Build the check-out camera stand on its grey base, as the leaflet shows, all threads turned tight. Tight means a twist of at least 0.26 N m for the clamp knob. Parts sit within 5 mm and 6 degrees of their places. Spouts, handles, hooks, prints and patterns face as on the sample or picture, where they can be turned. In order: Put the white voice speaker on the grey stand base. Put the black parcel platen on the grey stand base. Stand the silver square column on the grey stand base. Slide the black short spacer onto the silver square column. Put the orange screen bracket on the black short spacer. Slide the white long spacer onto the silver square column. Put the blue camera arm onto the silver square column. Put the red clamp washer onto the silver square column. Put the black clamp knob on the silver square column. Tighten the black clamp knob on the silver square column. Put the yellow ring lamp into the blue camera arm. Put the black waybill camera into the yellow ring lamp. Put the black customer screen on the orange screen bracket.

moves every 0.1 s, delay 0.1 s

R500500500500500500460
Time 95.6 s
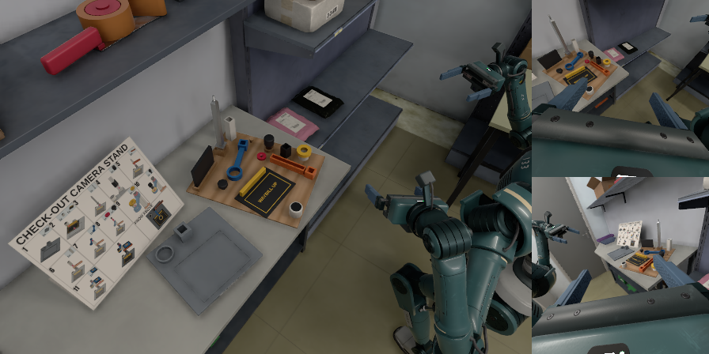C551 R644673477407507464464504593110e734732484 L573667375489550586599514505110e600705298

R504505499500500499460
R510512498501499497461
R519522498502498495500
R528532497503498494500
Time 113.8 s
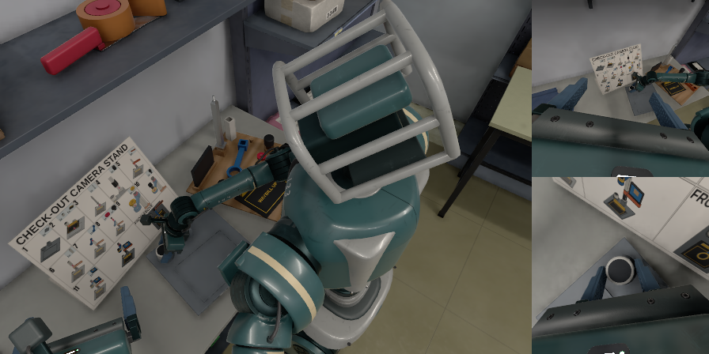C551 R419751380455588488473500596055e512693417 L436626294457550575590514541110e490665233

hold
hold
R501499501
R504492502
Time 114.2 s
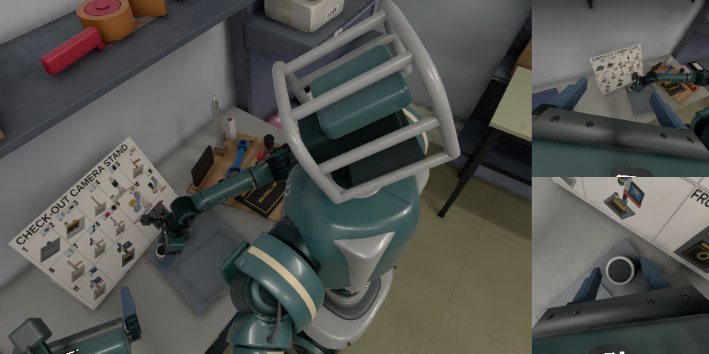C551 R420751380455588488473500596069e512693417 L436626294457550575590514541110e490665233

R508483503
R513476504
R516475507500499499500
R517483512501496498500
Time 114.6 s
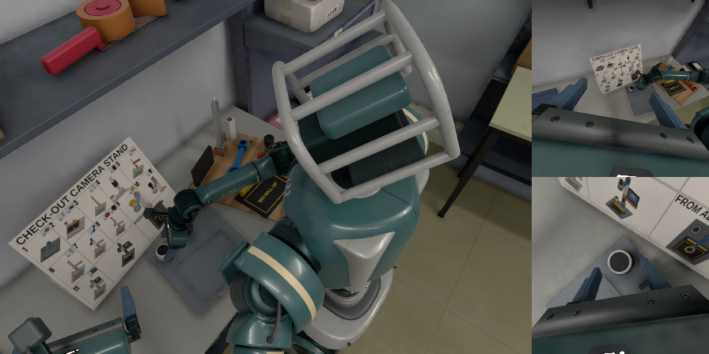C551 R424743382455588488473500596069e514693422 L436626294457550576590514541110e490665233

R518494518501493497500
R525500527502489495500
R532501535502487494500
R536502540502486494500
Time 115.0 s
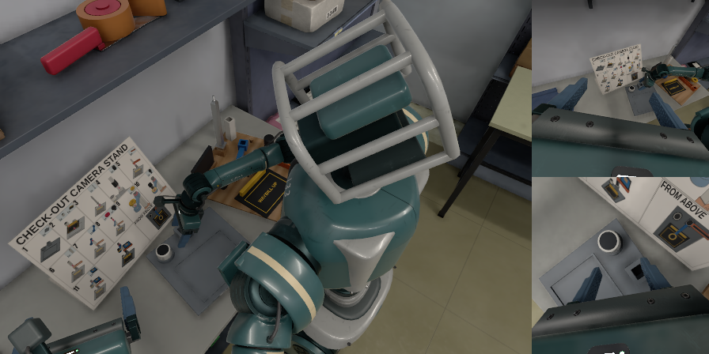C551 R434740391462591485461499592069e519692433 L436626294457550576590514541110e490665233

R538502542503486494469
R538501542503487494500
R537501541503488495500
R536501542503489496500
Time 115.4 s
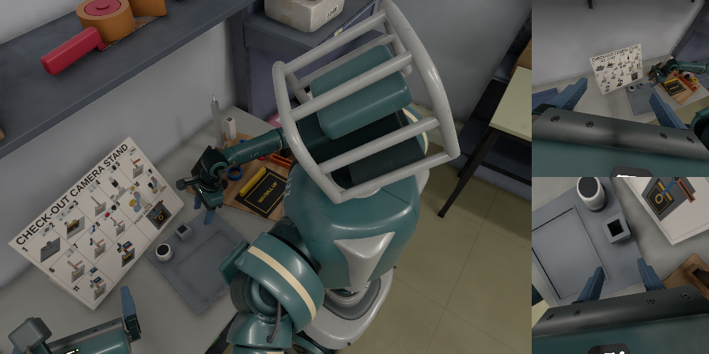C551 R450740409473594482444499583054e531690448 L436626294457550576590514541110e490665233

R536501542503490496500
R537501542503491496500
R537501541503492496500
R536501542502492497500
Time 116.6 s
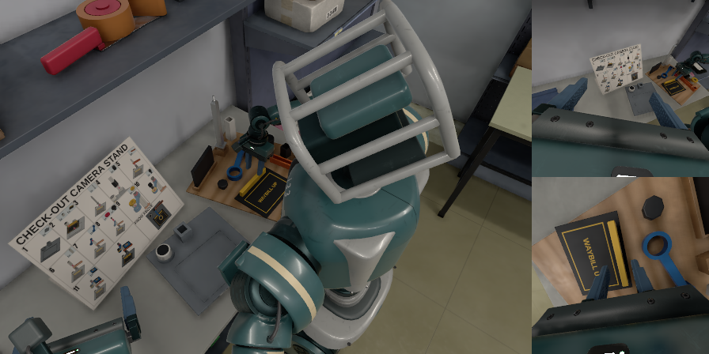C551 R489741453489598487419499559038e568676469 L436626294457550575590514541110e490665233

hold
R500502499
R500508497
R499516494500501499500
R498524494
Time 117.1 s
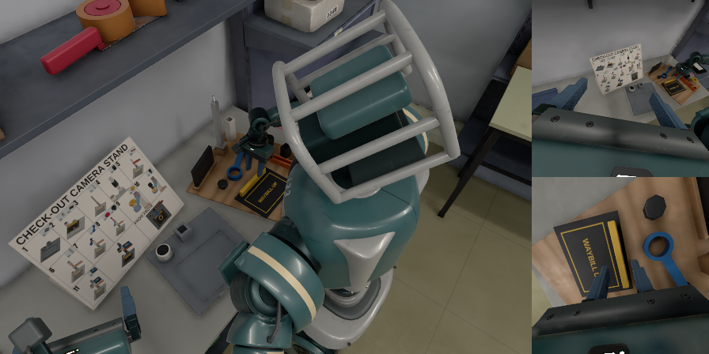C551 R489744451489599487420500560038e567678468 L436626294457550575590514541110e490665233

R497527495
R498523496
R499515498
R500507499
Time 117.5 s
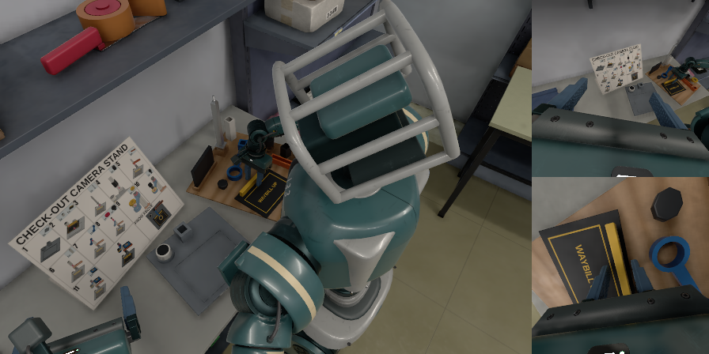C551 R488753450490599487420500560038e565681466 L436626294457550575590514541110e490665233

hold
R499500500
R500500500500500500470
R500500500
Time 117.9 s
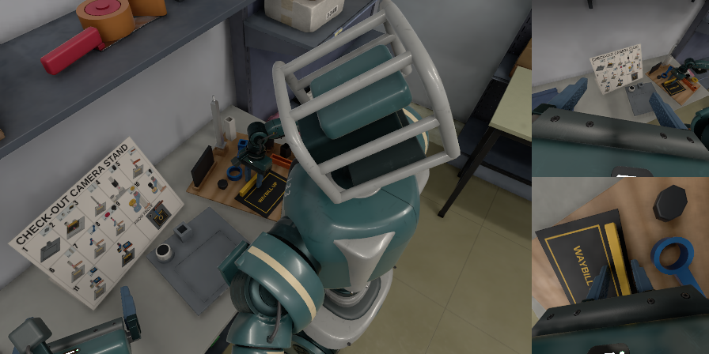C551 R488754450490599487420500560037e565682466 L436626294457550575590514541110e490665233

hold
hold
hold
hold
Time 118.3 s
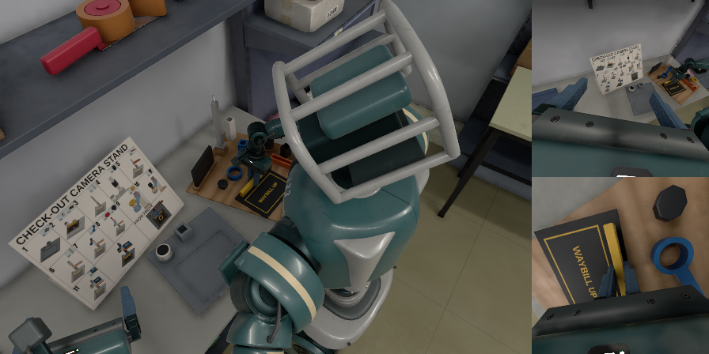C551 R488754450490599487420500560014e565682466 L436626294457550575590514541110e490665233

R500499500
R500492500500500500504
R499484500
R498480498
R496482493
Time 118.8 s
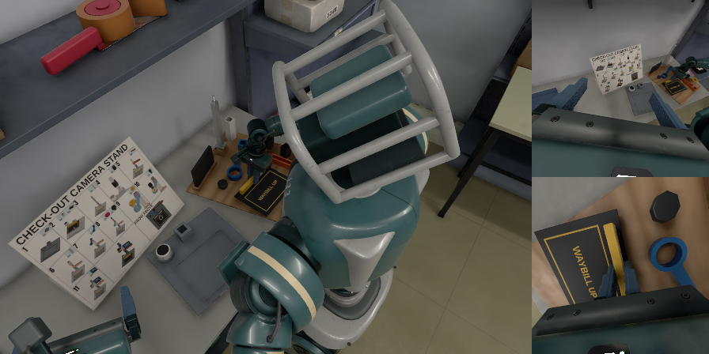C551 R488750450489599487420499560014e565681466 L436626294457550575590514541110e490665233

R491487485
R485492475
R480494465500501500500
R476493459
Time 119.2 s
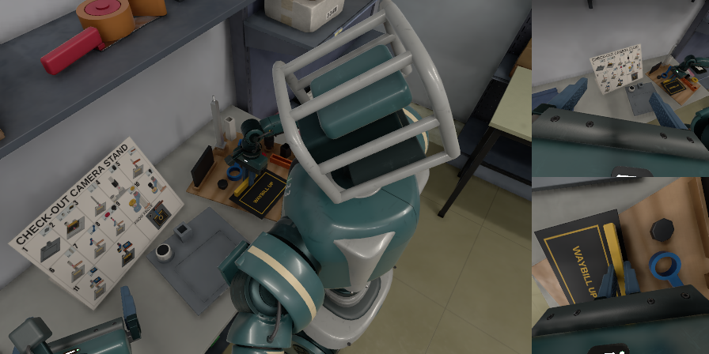C551 R483745441489599487420499560014e561681466 L436626294457550575590514541110e490665233

R475494456500501500500
R475495456500502500500
R475497456499502500500
R474499456499503500500
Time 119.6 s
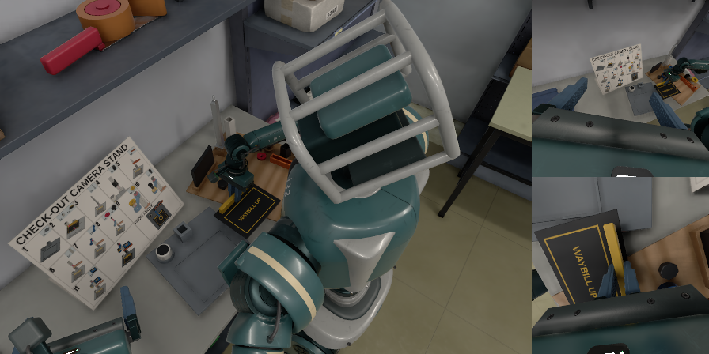C551 R472743423489599487422499562014e547685461 L436626294457550575590514541110e490665233

R474502456500503500500
R475504456500503500500
R475506456500503500500
R476507456499504500500e471510466
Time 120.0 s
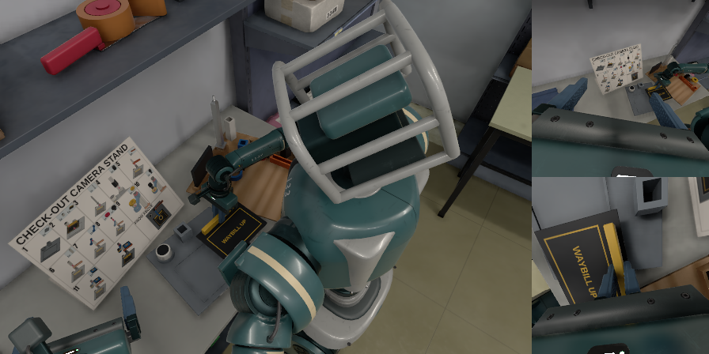C551 R460745403489599488425500566014e532689450 L436626294457550575590514541110e490665233

R476508457499504501500
R478508462500503501500
R483506470500502500500
R489504480500502500500
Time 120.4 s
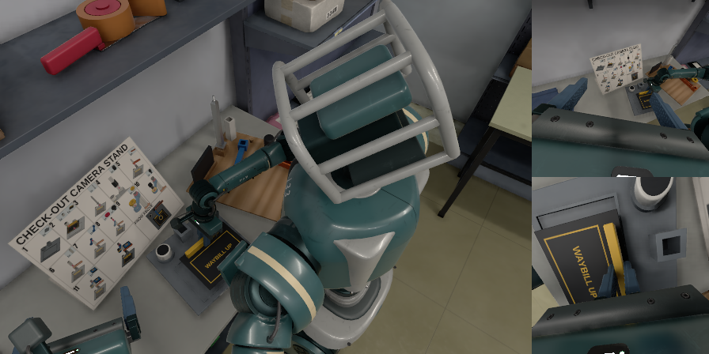C551 R449749385488599488428499570014e518692432 L436626294457550575590514541110e490665233

R495502491
hold
R500500500499500500500
hold
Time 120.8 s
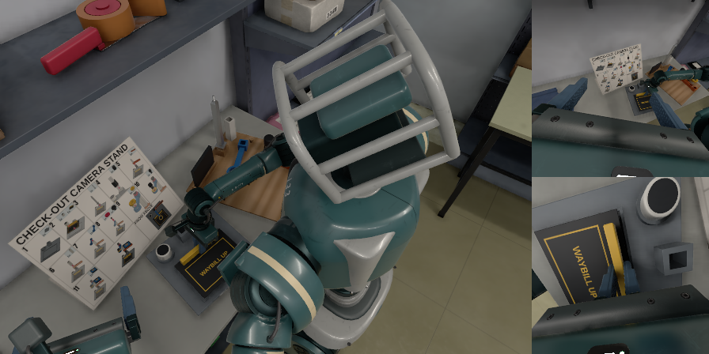C551 R448750382487599489429499571014e516692430 L436626294457550575590514541110e490665233

hold
R500500501
R499502502
R499504501
R500506500
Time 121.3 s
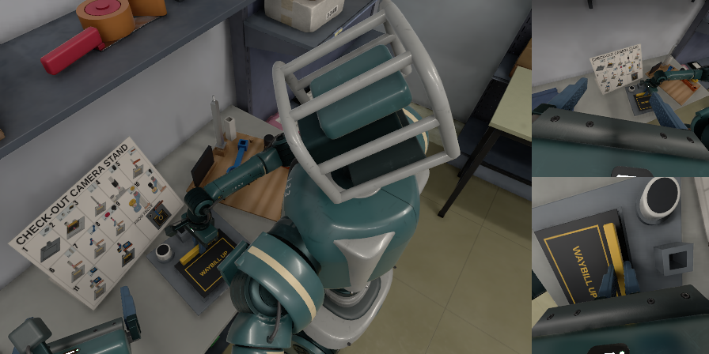C551 R448751383487598488429499571014e517692430 L436626294457550575590514541110e490665233

R500507500
R500506500
R500503500
R500501500
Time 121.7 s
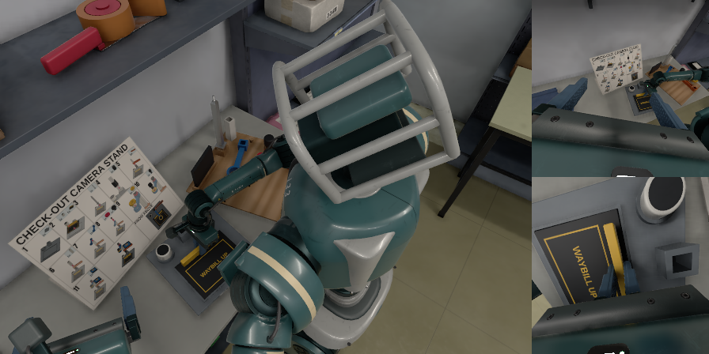C551 R448753383487598488429499571014e517693429 L436626294457550575590514541110e490665233

hold
hold
R500501500500501500524
hold
hold
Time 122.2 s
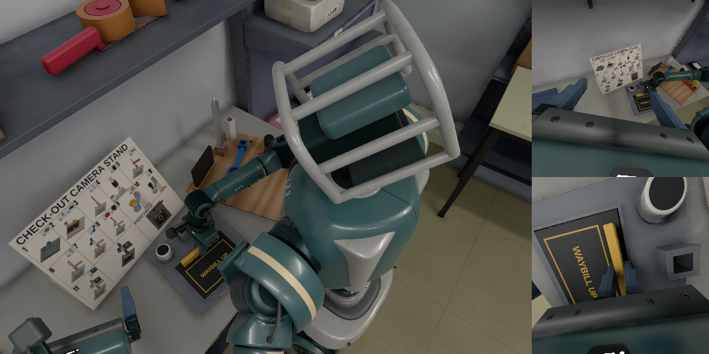C551 R448754383488599488429500571019e517693429 L436626294457550575590514541110e490665233

hold
hold
hold
R501495501
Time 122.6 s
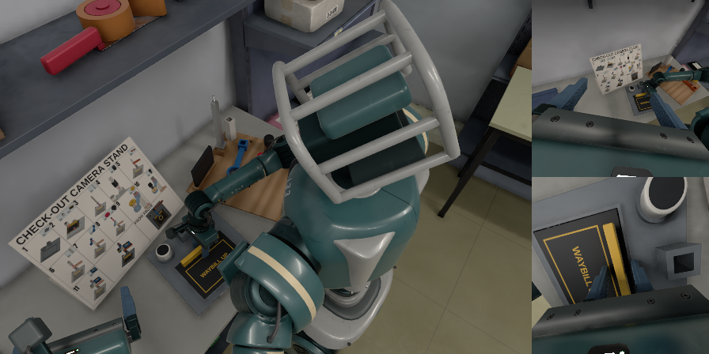C551 R448754383488599488430500571038e517693429 L436626294457550575590514541110e490665233

R502486502
R502477504
R504470506
R504473511499502501500
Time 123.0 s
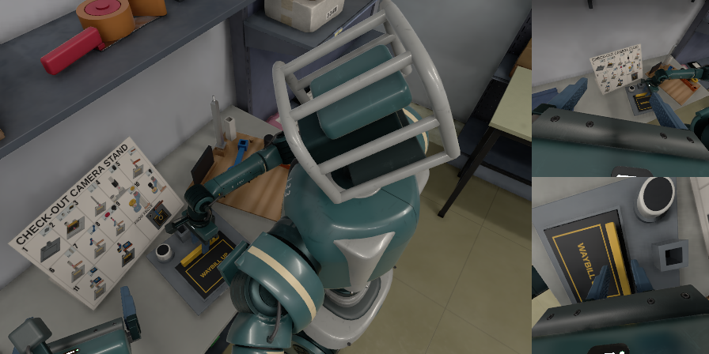C551 R449747384487599488430500571038e517691431 L436626294457550576590514541110e490665233

R504484518497505503500
R504491528496509504500
R505492538495512506500
R506491545494514508500e537506529
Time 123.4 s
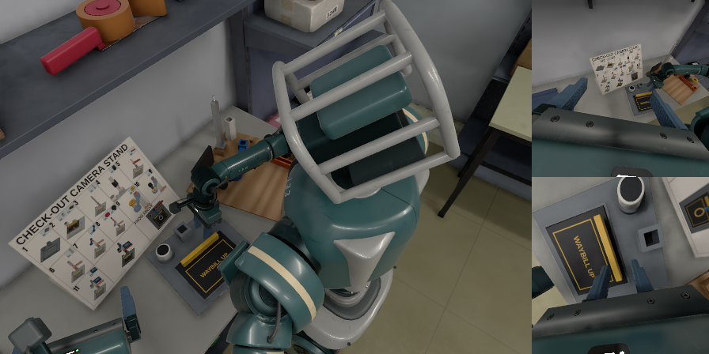C551 R450739393481597485437499578038e522690440 L436626294457550576590514541110e490665233

R506490548494515508500
R506490547494516509500
R505490546495516509500
R505491545496515509507
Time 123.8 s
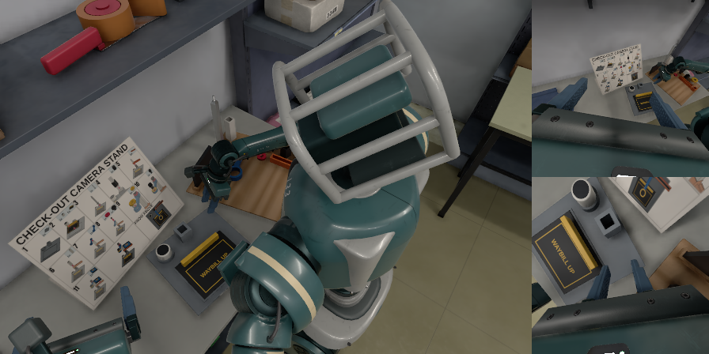C551 R454735414465592483457500590038e538691452 L436626294457550576590514541110e490665233

R505490544496515510500
R505491544497516510500
R505491543498516510500
R505491543498516511500
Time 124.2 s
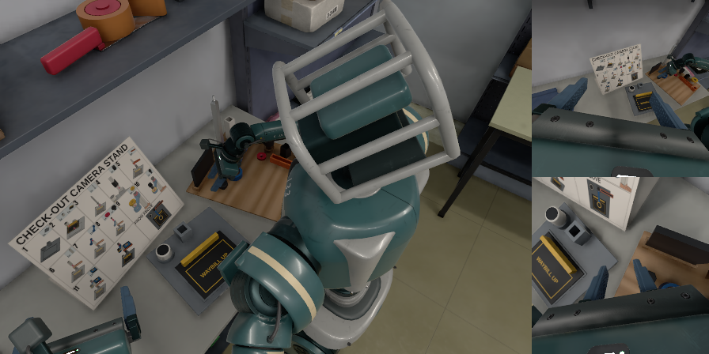C551 R456729436446584490482500598045e557690460 L436626294457550576590514541110e490665233

R505490544499515511500
R506490547500515510500
R506490547500516510500
R507489549501516511500
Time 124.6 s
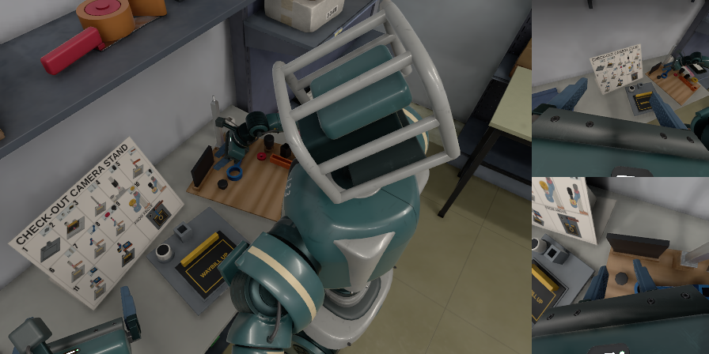C551 R459725456432574504505500600045e570689462 L436626294457550576590514541110e490665233

R507489550502516510500
R508489551502516510500
R508489551502515510500
R507491544503513508500
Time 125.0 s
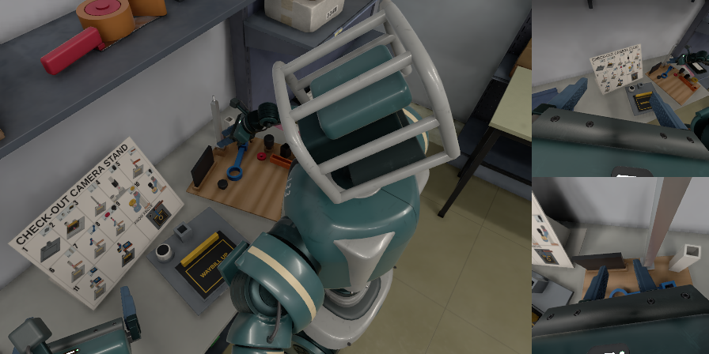C551 R462720475425563520525500597045e576689462 L436626294457550576590514541110e490665233

R506493533502510506500
R503496519501506504500
R501498508
hold
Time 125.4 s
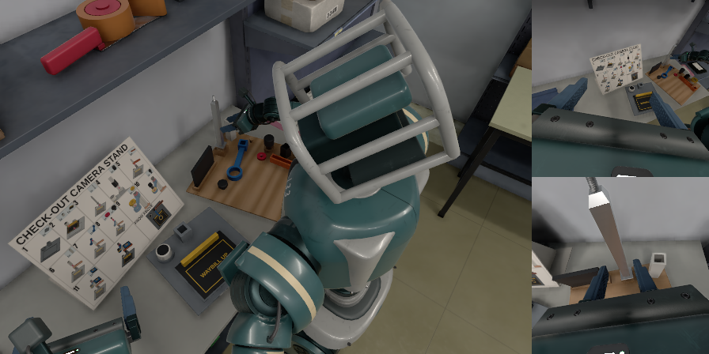C551 R464717487423557530537500593045e580689461 L436626294457550575590514541110e490665233

hold
hold
R493505502
R486510504
R481514506
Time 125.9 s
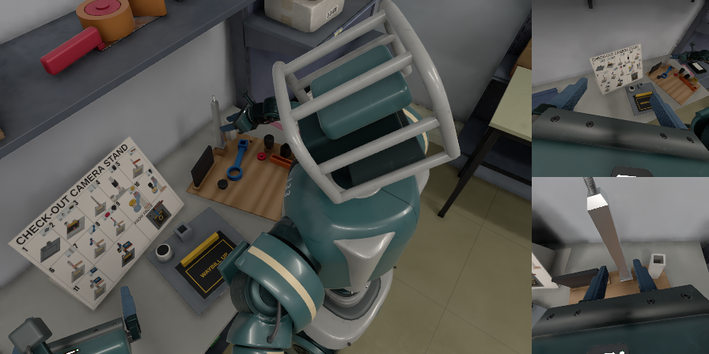C551 R462719488423557531537500593045e577690461 L436626294457550575590514541110e490665233

R480516507
R483513506
R488508504e488500500
R494504502501500500500
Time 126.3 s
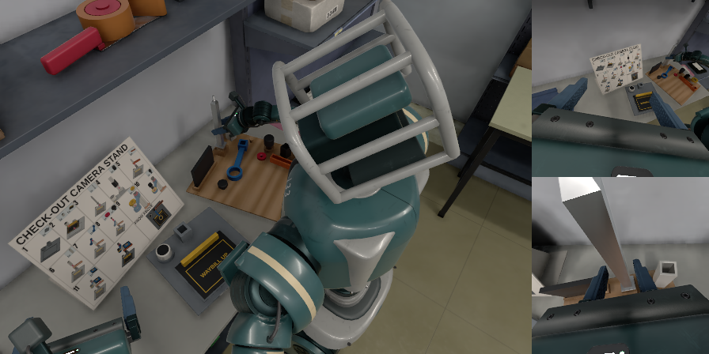C551 R455724490424557530537500593045e570692459 L436626294457550575590514541110e490665233

hold
hold
R501500500500500500468
hold
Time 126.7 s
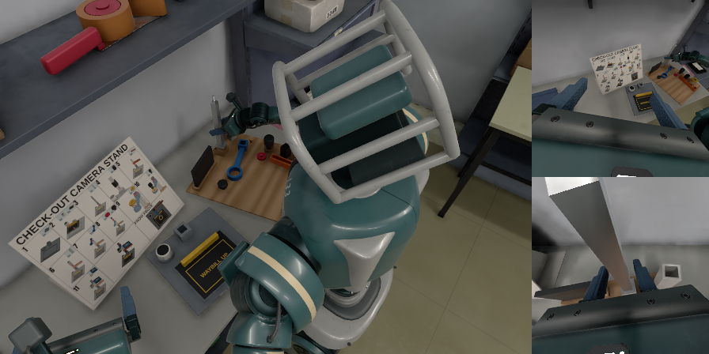C551 R453725491423556531537499593045e568692460 L436626294457550575590514541110e490665233

hold
hold
hold
hold
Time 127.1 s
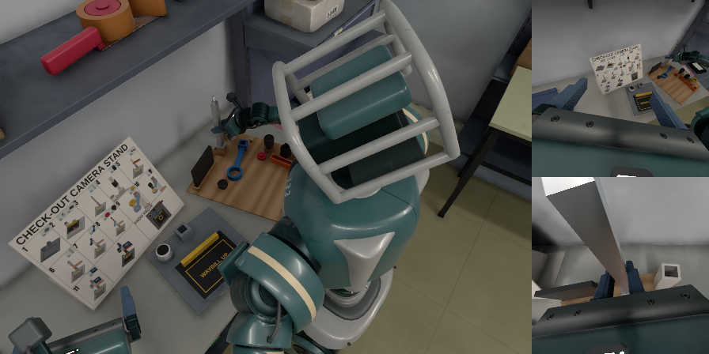C551 R453725491423556531537499593020e569692460 L436626294457550575590514541110e490665233

R500498500
R500491501
R499480501500500500504
R499469500
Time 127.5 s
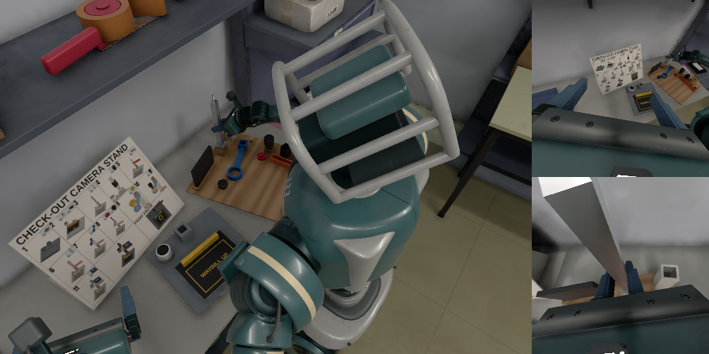C551 R453723491424557531537499593020e569692460 L436626294457550575590514541110e490665233

R501465498500499500500
R503472492500497500500
R505481483500495501500
R508486470500492501500
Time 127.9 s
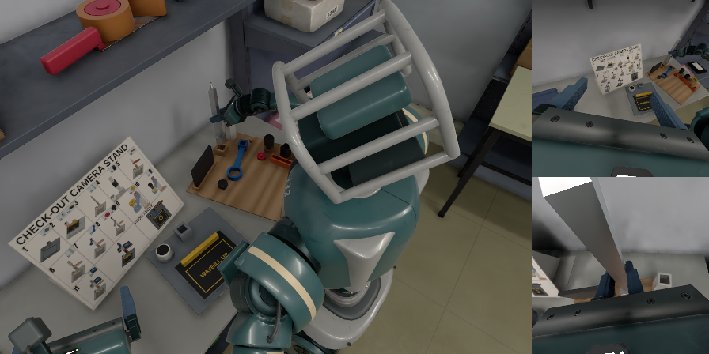C551 R454710488423557529534499594020e569687463 L436626294457550575590514541110e490665233

R511487458500488500500
R510487450500485500500
R506487446500483500500
R500490444499482500500e500494504
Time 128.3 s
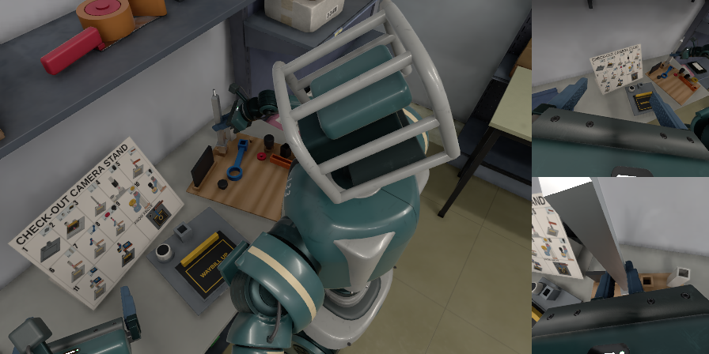C551 R458704467418557511513499599020e577685464 L436626294457550575590514541110e490665233

R494492445499481500500
R486495448500481500500
R479499451500481500500
R473502453500481500500
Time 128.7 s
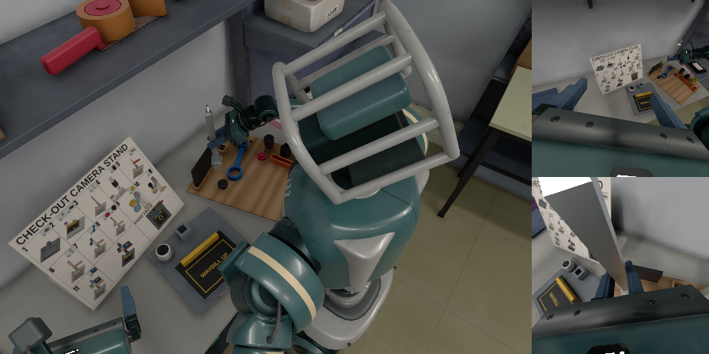C551 R454702447418557491489499599020e573684465 L436626294457550575590514541110e489665233

R470504455500481500500
R471506455500481500500
R474506453500481501500
R477506450500481501500
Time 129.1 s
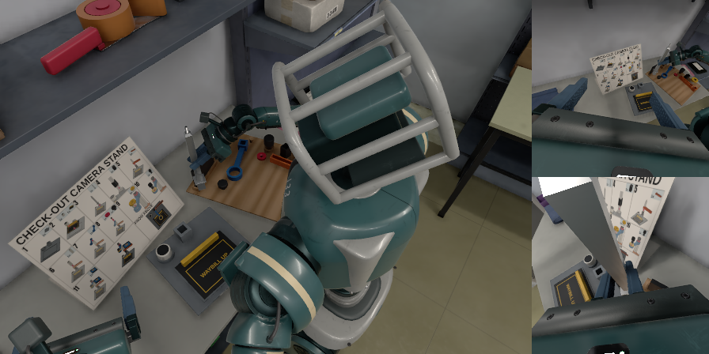C551 R441705427425558468461500592020e556687462 L436626294457550575590514541110e489665233

R480507448500481500500
R483508449500482500500
R486507452500484500500
R491505462500487500500
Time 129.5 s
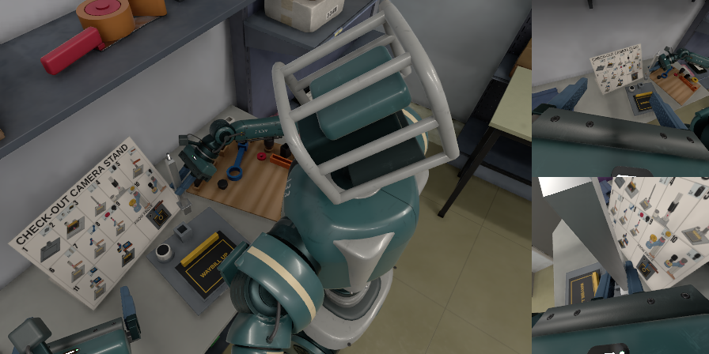C551 R433709405436557449437499578020e540689455 L436626294457550575590514541110e489665233

R495503474500491500500
R498502487
hold
hold
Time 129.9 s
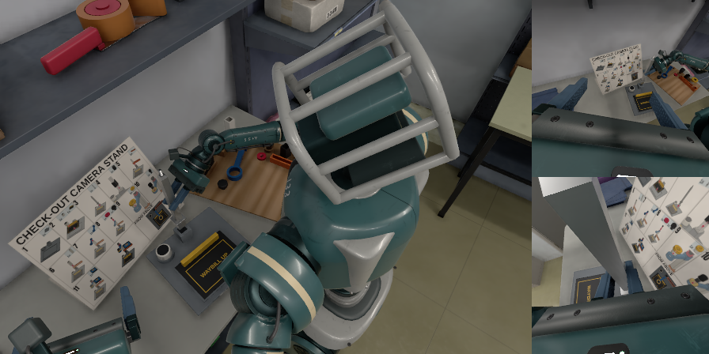C551 R430710395442558442429499571020e532689450 L436626294457550575590514541110e489665233

hold
R500501500499500500500
R501504500
R501509500
R500512500
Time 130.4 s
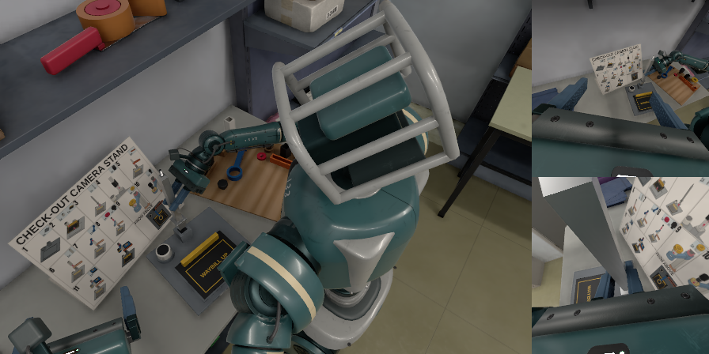C551 R430711395442557442429500571020e532690450 L436626294457550575590514541110e489665233

R500511500
R500510500
R500512500
R500515500
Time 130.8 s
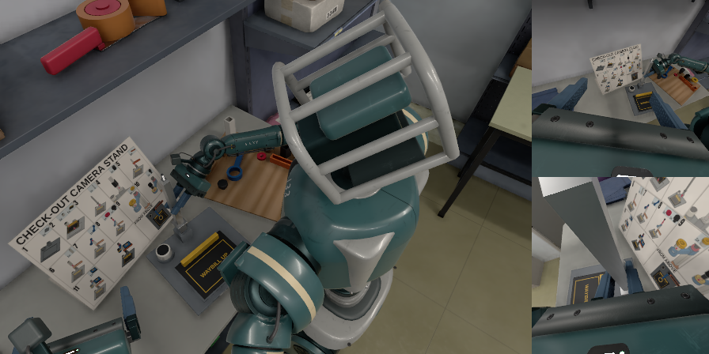C551 R430717395442557442429500571020e533692448 L436626294457550575590514541110e489665233

R500516500
R500515500
R501512500
R501508500
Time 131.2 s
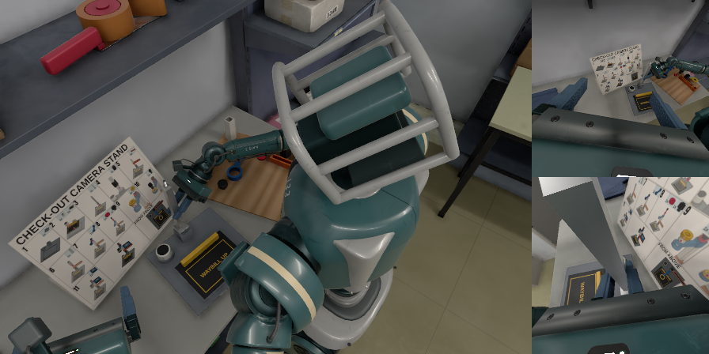C551 R430723395442557442429500571020e534694447 L436626294457550575590514541110e489665233

R500504500
hold
hold
R500502500500500500524
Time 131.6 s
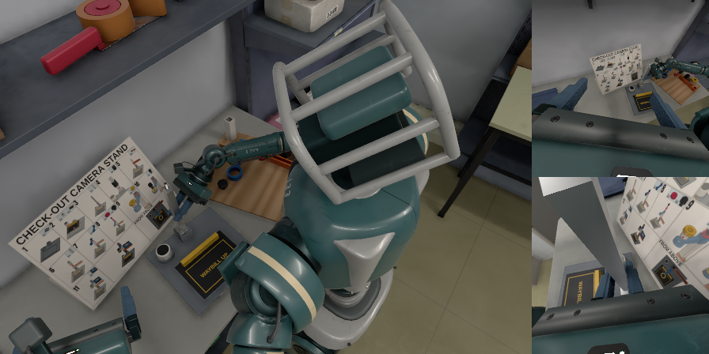C551 R430725395442557442429500571020e534695446 L436626294457550575590514541110e489665233

hold
hold
hold
hold
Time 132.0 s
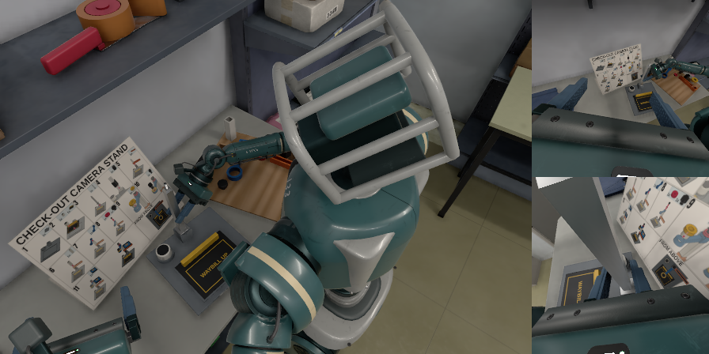C551 R430725395442557442429500571039e534695446 L436626294457550575590514541110e489665233

hold
R501499501
R505495505
R511490511
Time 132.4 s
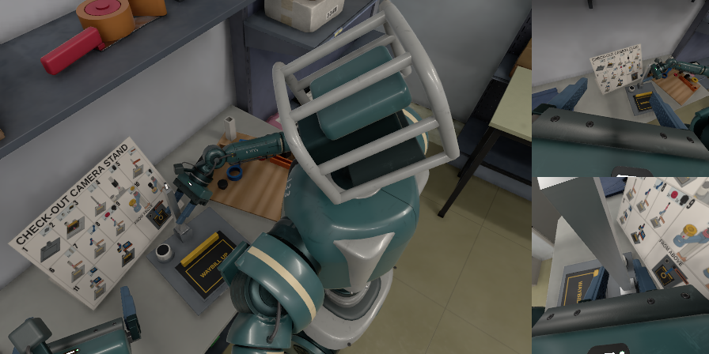C551 R431725396442557442429500571044e535695447 L436626294457550575590514541110e489665233

R517485517
R521484522
R522490523
R522499523
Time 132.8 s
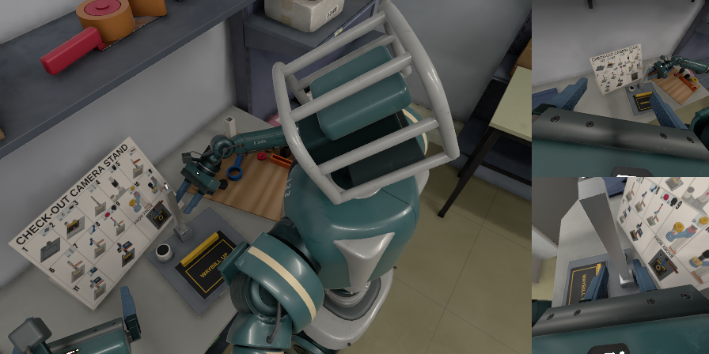C551 R437719402442557442429500571044e541693452 L436626294457550576590514541110e489665233

R527506528500500499500
R533508534
R536509537
R536509537
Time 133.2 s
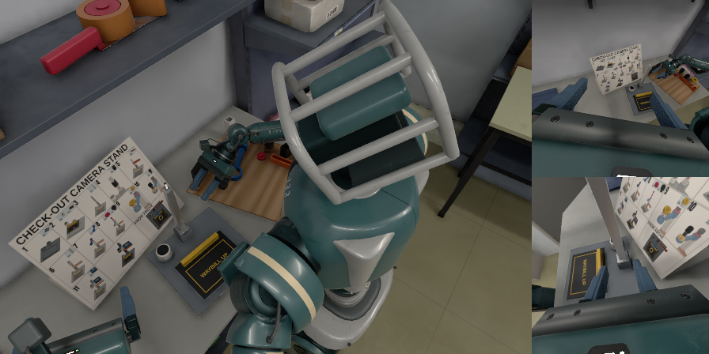C551 R449720415442558442430500571044e555692458 L436626294457550576590514541110e489665233

R536509537
R536509537
R536509537
R536509537500501499510
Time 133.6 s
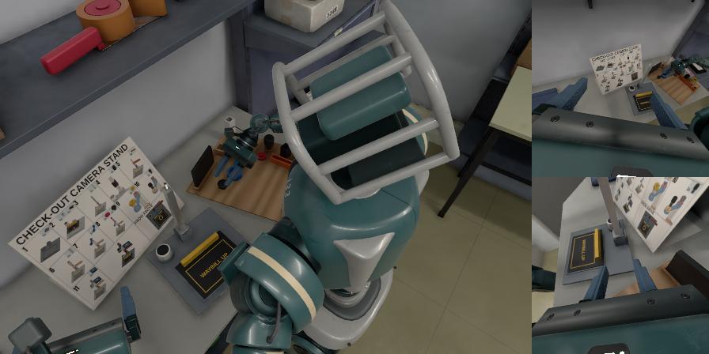C551 R465724431442558442429500571044e572689462 L436626294457550576590514541110e489665233

R536509537
R535509537
R536509537501500500500
R536509537
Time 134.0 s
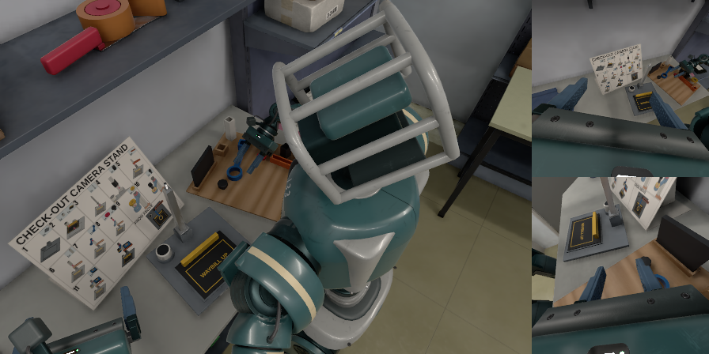C551 R481728447442558443430500572054e585685463 L436626294457550576590514541110e489665233

R536509537
R536509537500500499500
R536509537501501499500
R536509537501501499500
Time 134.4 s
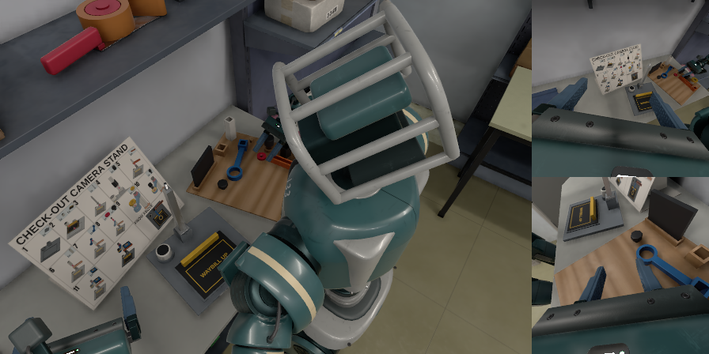C551 R499732465442559444430500572054e595679463 L436626294457550576590514541110e489665233

R536509536
R535509536501500499500
R535509536
R533508533501501498500
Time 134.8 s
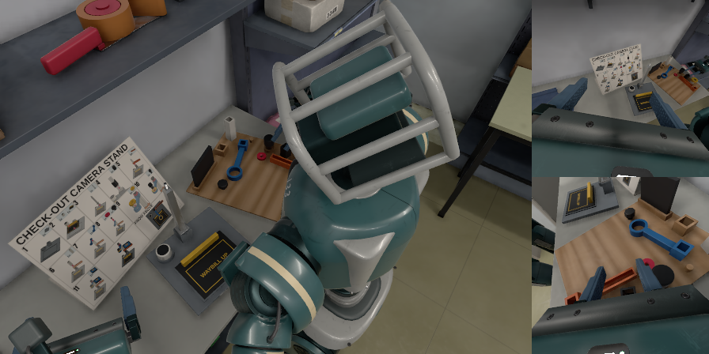C551 R513735480442560445431499572054e597678463 L436626294457550576590514541110e489665233

R525507526
R516504517501501499500
R507502508
R503501503
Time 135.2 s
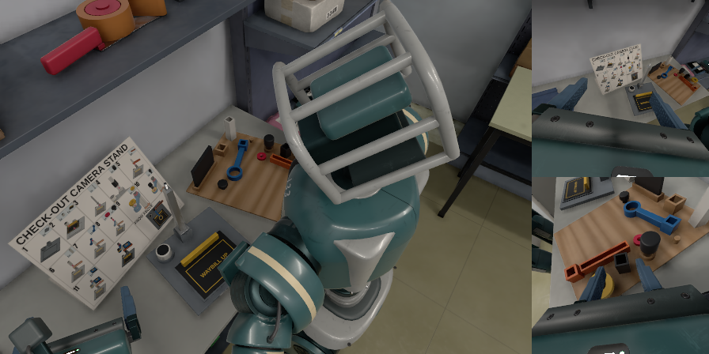C551 R524738492442562447432499573054e596678463 L436626294457550575590514541110e489665233

hold
hold
R494505495500499500500
R489510489
